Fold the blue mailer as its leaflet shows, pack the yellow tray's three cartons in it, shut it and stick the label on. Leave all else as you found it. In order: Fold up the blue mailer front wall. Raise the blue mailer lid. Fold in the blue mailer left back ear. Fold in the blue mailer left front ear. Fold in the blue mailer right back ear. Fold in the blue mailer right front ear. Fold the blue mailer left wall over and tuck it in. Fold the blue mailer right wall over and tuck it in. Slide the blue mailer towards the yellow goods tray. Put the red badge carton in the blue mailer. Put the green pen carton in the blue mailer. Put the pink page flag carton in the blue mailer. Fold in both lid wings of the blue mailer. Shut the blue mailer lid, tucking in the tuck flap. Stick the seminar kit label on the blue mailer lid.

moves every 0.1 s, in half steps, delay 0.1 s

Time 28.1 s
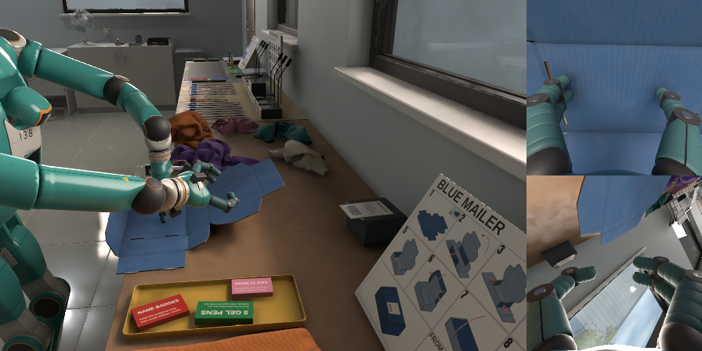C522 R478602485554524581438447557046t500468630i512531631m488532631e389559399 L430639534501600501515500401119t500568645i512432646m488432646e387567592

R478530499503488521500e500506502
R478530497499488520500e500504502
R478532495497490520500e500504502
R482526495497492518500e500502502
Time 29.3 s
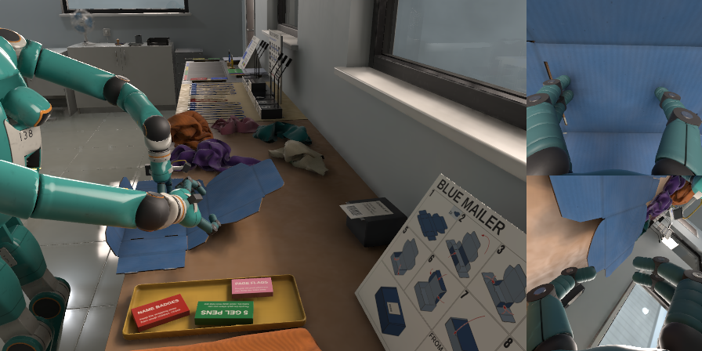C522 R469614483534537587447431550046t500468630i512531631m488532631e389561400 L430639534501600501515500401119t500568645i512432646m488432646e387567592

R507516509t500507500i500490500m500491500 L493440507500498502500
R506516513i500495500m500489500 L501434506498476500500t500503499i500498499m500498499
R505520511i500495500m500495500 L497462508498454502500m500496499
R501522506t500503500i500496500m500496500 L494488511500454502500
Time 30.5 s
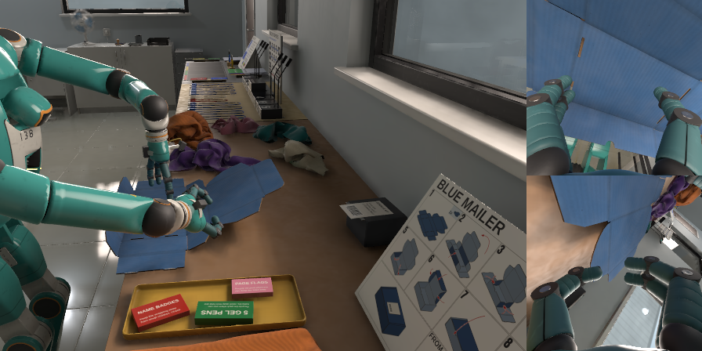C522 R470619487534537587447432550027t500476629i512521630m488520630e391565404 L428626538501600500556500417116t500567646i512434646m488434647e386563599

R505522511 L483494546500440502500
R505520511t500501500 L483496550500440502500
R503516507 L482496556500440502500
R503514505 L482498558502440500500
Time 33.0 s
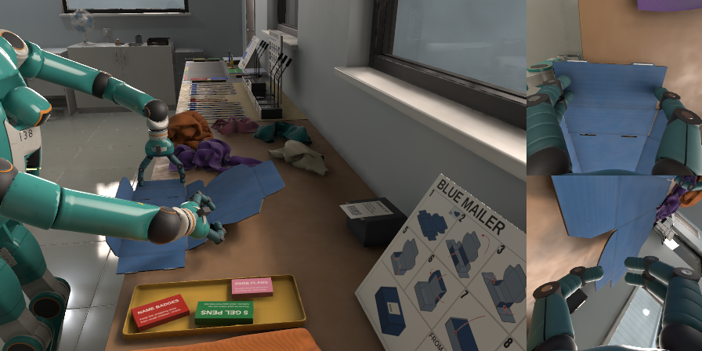C522 R472624489534537587447432550026t500478629i512521631m488521630e392569409 L417639583499600500599501517117t500567645i512432646m488433646e360570629

Lm500505502
R510518512498500500500 L496526497i500507502
R522548527498502500500 L496530497
R517548549498502500500 L496532497
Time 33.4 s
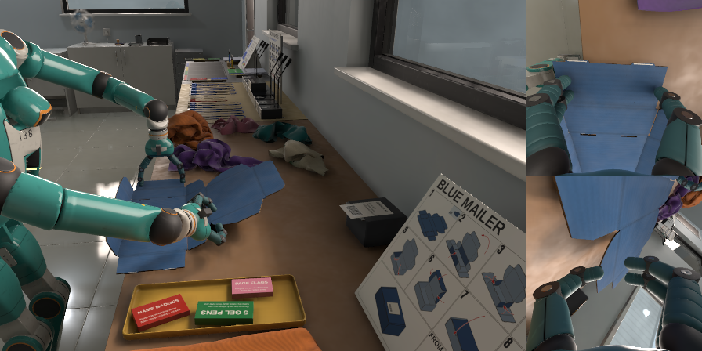C522 R473627491534537586447432550026t500478629i512521631m488521630e392570411 L417639583499600500599501517117t500567645i512433646m488433647e360570629

R503524567
R491504579 Li500508502m500506501
R484500583
R486492557506494501500
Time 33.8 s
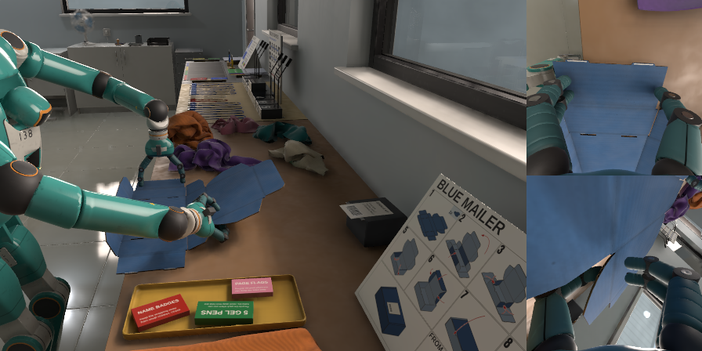C522 R472632506535538586447432551026t500478629i512521631m488521630e395575421 L416639583499600500599501517117t500567645i512433646m488433646e360570629

R487478520518484505500 Lt500501500i500509502m500506502
R484470496522476499500
R477466489522470489500
R469466490518470476500 Li500509503
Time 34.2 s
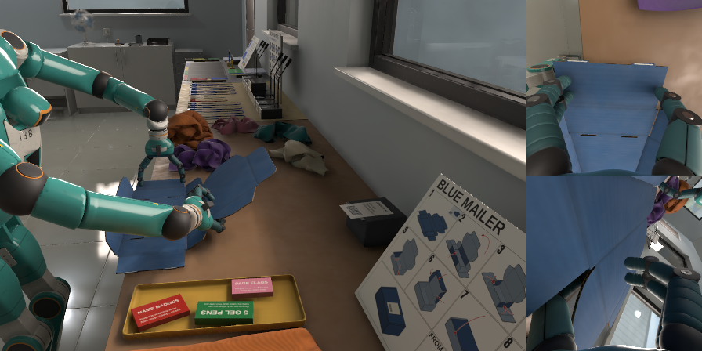C522 R468627510522527594440428535026t500478630i512521631m488521630e396577424 L416639583499600500599501517117t500568645i512433646m488433646e360570629

R463470491515470464500 Lm500507502
R459474488509468453500 Li500510503
R455480488504468446500 L498532500500498498500m500507503
R453486487501466439500 Lt500500501
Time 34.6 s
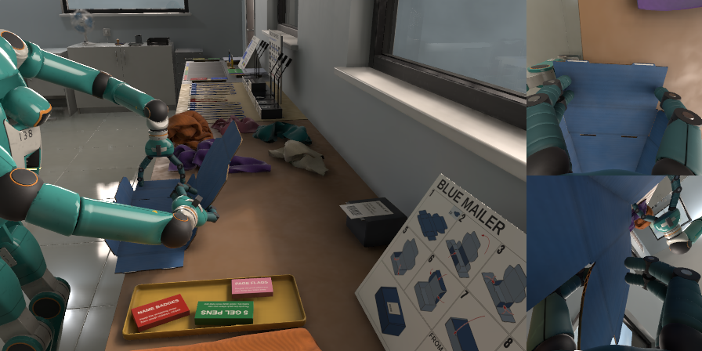C522 R457620507503514599412453509027t500477630i512521631m488521630e393580422 L417639583499600500599501517117t500567645i512433646m488433646e361570629

R453494487499466437500t500502499 Li500511503
R453500487497464433500 L496532499
R454506485496464431500 Lm500508502
R454510485492460426500t500503498
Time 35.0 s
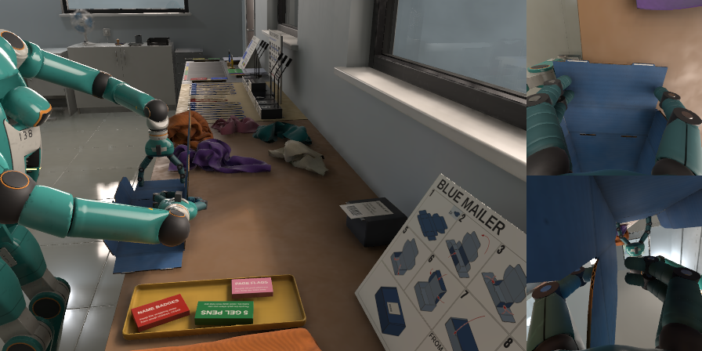C522 R447619505487517598401495488028t500476630i512521631m488521630e392579420 L417639583499600500599501516117t500567646i512433646m488433647e360570629

R456516484491458422500 Li500512503m500508502
R462520486491458422500t500504498
R466526485489460424500 Lm500508502
R468528485484462429500
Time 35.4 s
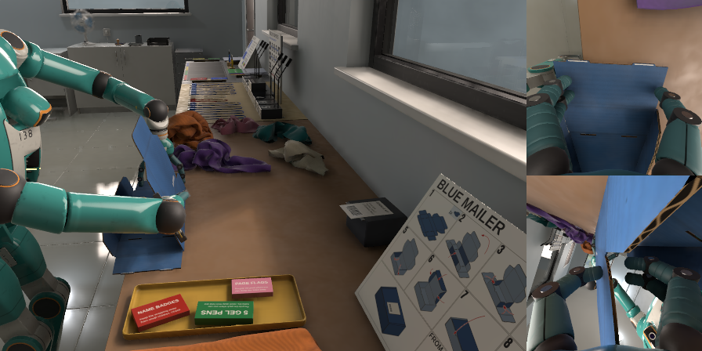C522 R436624501473539588428553455026t500478629i512521631m488521630e391576414 L416639583499600500599501516117t500568646i512433646m488434647e361570629

R471528488479468434500 Li500512503
R477526491478470440500 Lm500508502
R481524491479472451500e503466476
R487522492481476461500 L498532500
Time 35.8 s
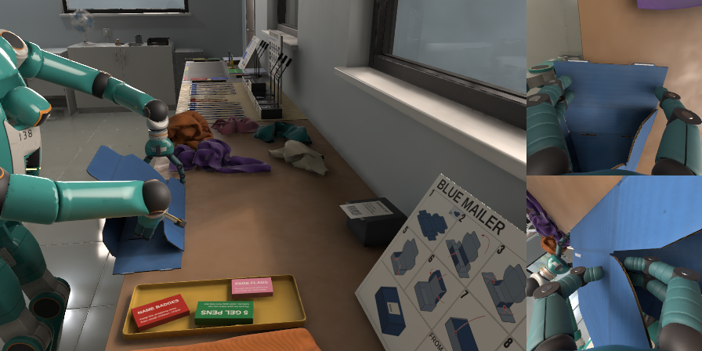C522 R431630498478564574471568433026t500478629i512521631m488521630e390569407 L416639583499600500599501516117t500568646i512433646m488434646e361570629

R489522494484478469500 Lt500499500i500512503
R490520497489484480500 Lm500509502
Li500513503
R496512497496498501500
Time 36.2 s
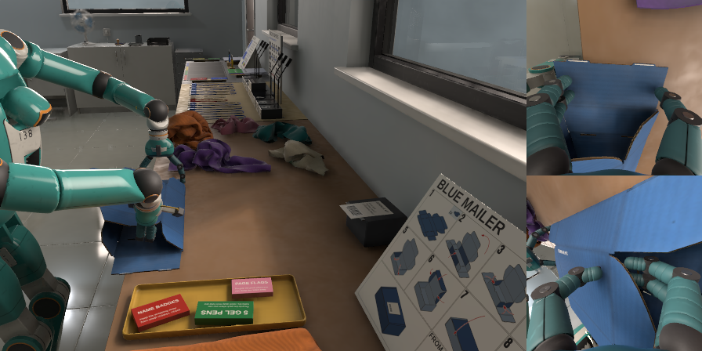C522 R429632497482573566490566425028t500476629i512521631m488521630e391566406 L416639583499600500599501515117t500568645i512433646m488434646e361570629

Rt500505500 Lt500498501
hold
Rt500506499
R502504500505506511500t500498501i500508500m500507501 Lt500497502
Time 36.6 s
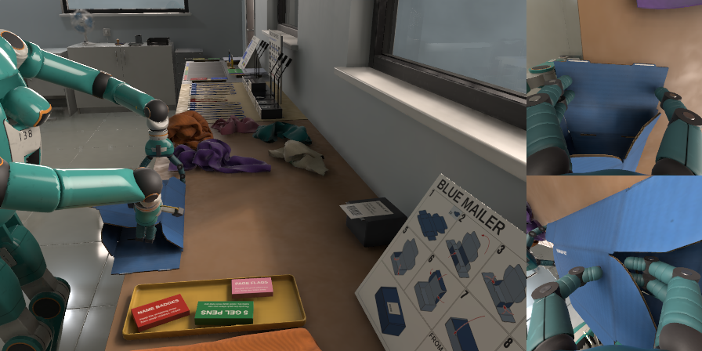C522 R429632497482573566491565425027t500477630i512521631m488521630e391566406 L416639583498600500599502515117t500568645i512434646m488434646e361570629

R509490505513522534500t500490504i500516506m500515507 Lm500509503
R519480509521534551500t500481513i500519514m500519515
R526478514522532558500t500468515i500522513m500522513 Li500513504
R528478514522528558500t500463510i500527509m500527509 Lt500497501
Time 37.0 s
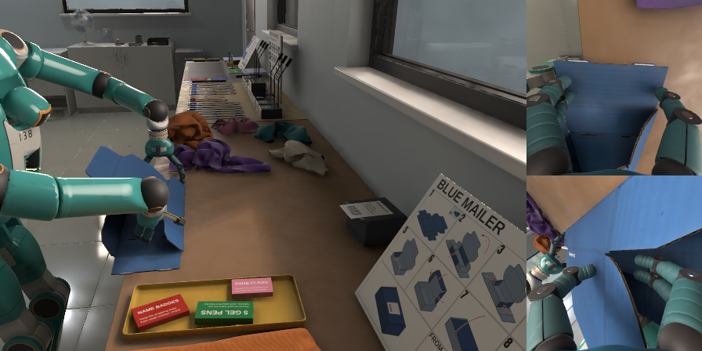C522 R431629498476559577461566436059t500463639i512538641m488538642e391569407 L416639583499600500599501515117t500567646i512434646m488434647e361570629

R528478514520526555500t500463500i500524503m500524503 Lt500497501
R528482514518526557500t500477498 Lt500497501i500514503
R532482515512532560500t500495499
R534484515507536562500t500507502 Lt500497501
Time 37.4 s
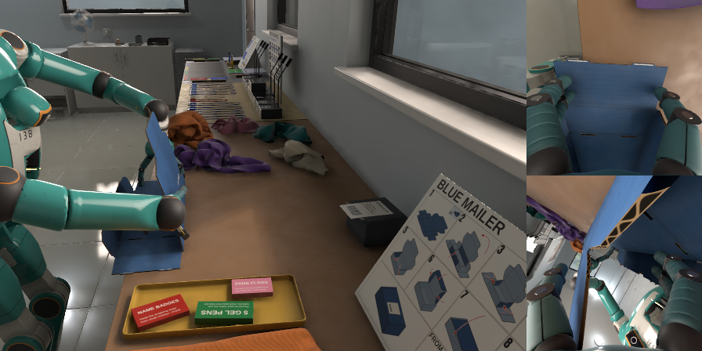C522 R438623501473533590420544459125t500423644i512565647m488565647e392576416 L417639583499600500599501516117t500567646i512433647m488434647e361570629

R535484513505536561500t500510502 Lm500510502
R535488513505534563500
R538494514506532559500
R540498514504530557500 Li500514503
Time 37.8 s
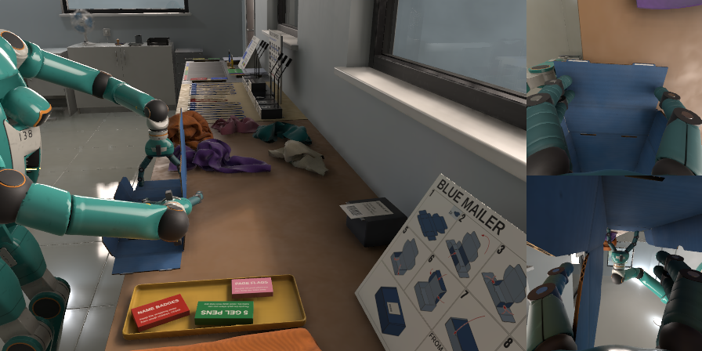C522 R446619504484519597401502484116t500432646i512565646m488565647e392578419 L416639583499600500599501516116t500567645i512434647m488434647e361570629

R542500514502530557500 Lt500496501
R545502512502530557500
R550510515505534565500
R553516497503534561500 Li500515502
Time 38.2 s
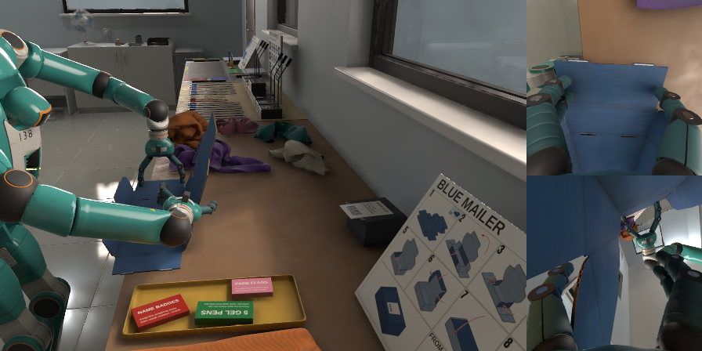C522 R456619507501513599410457506116t500432646i512565646m488565647e393580423 L417639583499600500599501516116t500567645i512434647m488434647e361570629

R545514452501522536500 Lm500510501
R537510412498510516500
R529506395 Lm500510502
R516500399496496497500 Lt500495502
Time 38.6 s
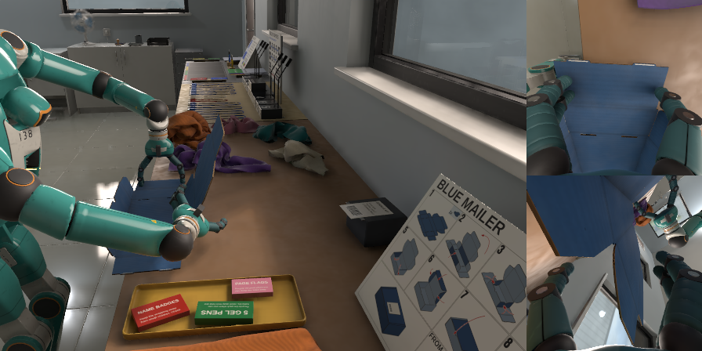C522 R464621490509514599420442515116t500432646i512565646m488565647e394578422 L416639583499600500599501516117t500568645i512434646m488434646e361570629

R495494423488484484500
R478490444480474473500 Li500515504
R472488454478470471500 Lt500494502
R472490458478470471500 Lm500510503
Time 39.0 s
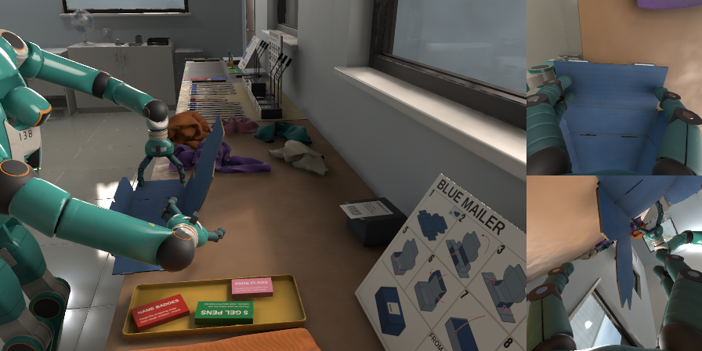C522 R461619477498523597411455509116t500432646i512565646m488565647e395574418 L416639583499600500599501516117t500567645i512434646m488434646e361570629

R471496464478470471500
R470496469478470471500
R471496476478470471500 Li500516504
R468498481476472472500 Lm500510503
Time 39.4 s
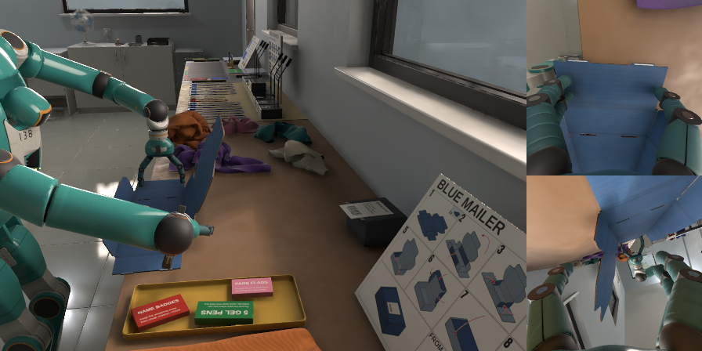C522 R453618469485541590403478494116t500432646i512565646m488565647e394566410 L417639583499600500599501516116t500567645i512433646m488434646e361570629

R465502491471478478500e486448454
R464504495464486481500e484442453
R462510499460492484500e484442459
R462516501455496488500
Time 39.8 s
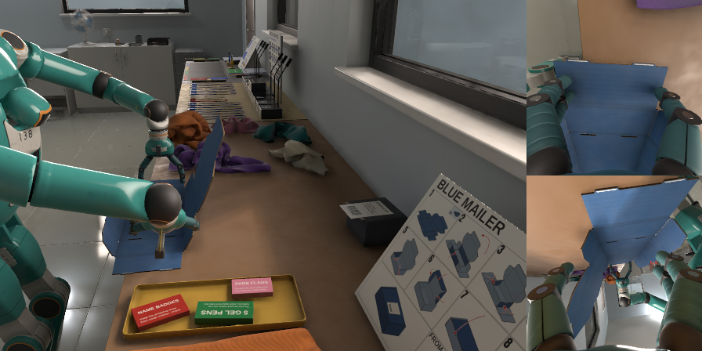C522 R444619466483568571402493483116t500432646i512565646m488565647e390552398 L417639583499600500599501516116t500567645i512433647m488434647e361570629

R461524505455496490500 Li500517504
R467524507455496488500
R474524512457496488500
R480524527461498488500 Li500517503
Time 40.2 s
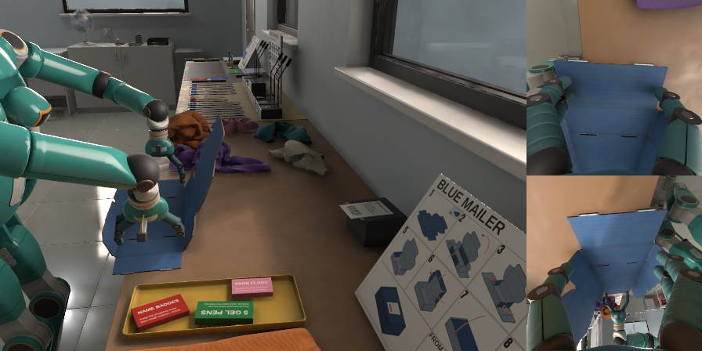C522 R436625467489589544402496483116t500432646i512565646m488565647e391542397 L417639583499600500599501516116t500567645i512434647m488434647e361570629

R480526556465498489500
R481526578471500490500
R484524587475500492500
R486524587479500495500
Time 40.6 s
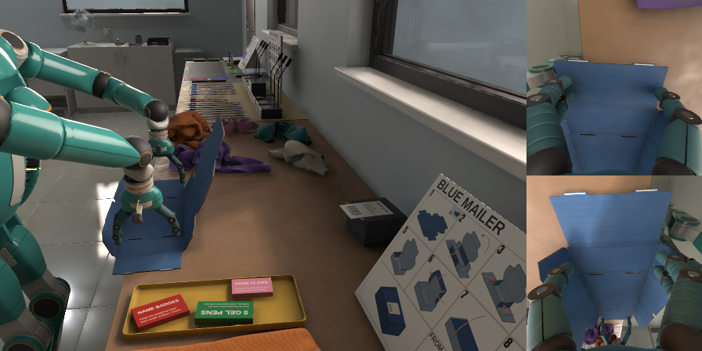C522 R432630479495597525402500482116t500432646i512565646m488565647e398541405 L417639583499600500599501516116t500567645i512434647m488434647e361570629

R488522585484500498500 Li500517503
R491520578488500500500
R493516564492500501500e527510566
R495518548494500499500 Lm500510502
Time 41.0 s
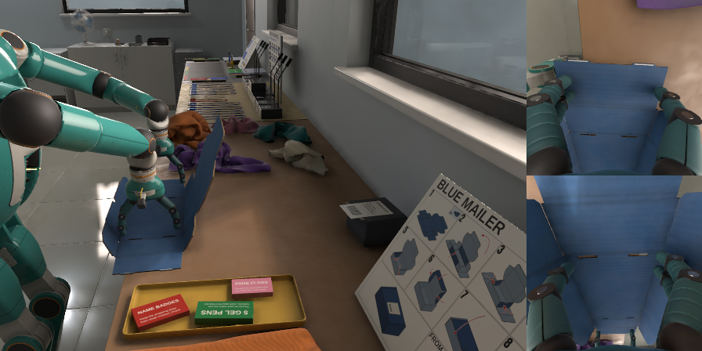C522 R428634498497599513402499482116t500432646i512565646m488565647e409545426 L417639583499600500599501516116t500567645i512434647m488434647e361570629

R500532530
R500540516
R501524506 Lt500494502
Rt500501500 Li500517503
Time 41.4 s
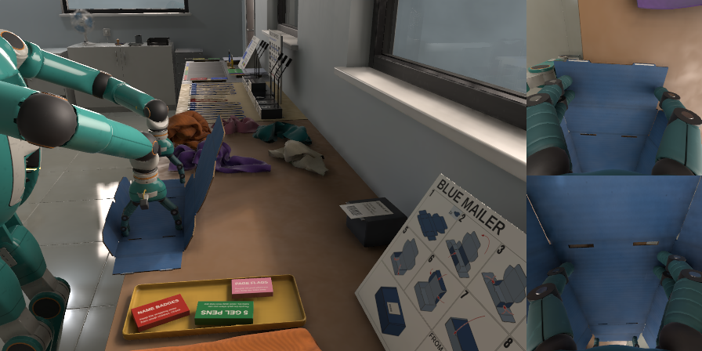C522 R428639502498599512402500482117t500432645i512567646m488565647e410548431 L416639583499600500599501516116t500567645i512434647m488434647e361570629

hold
Ri500498501
R500518502i500498502 L500518500496496497500
R500524502 L508482503490496501500
R498528502i500497502 L517450506479494505500t500493502m500507502
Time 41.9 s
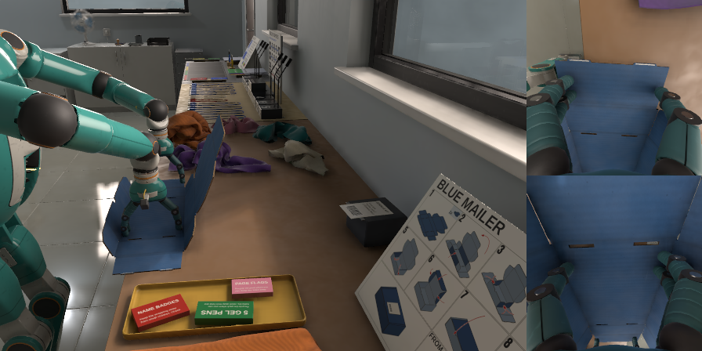C522 R429639502498599511402500482117t500433645i512568646m488565647e410548431 L416639583498600498599502517111t500567646i512440648m488439648e360570629

R496530501 L529440506460492512500t500498500i500497499m500496499
Ri500494502 L535454507445490516500t500503499i500487498m500492498
L544470506441490518500t500505498i500486497m500492498
Ri500493503 L550478505445490518500i500491498
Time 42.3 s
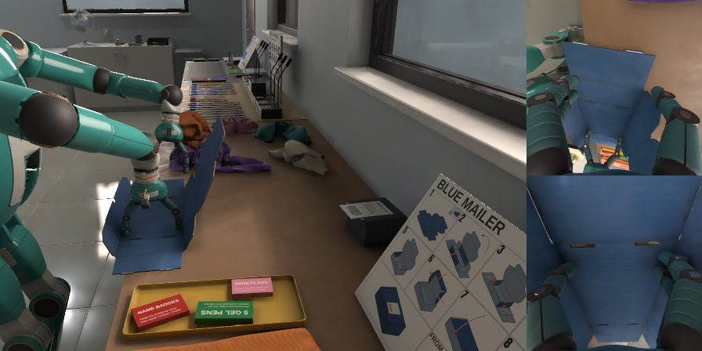C522 R429639502498599511402500482116t500434645i512569646m488565647e410548431 L423627584488591461596520519110t500565646i512438648m488436647e361567630

Rt500499501i500492503 L552488503451492517500
Rt500498501 L548496503457494516500
Ri500491503 L537504483475496509500i500499500
Ri500490503 L522516447508504501500
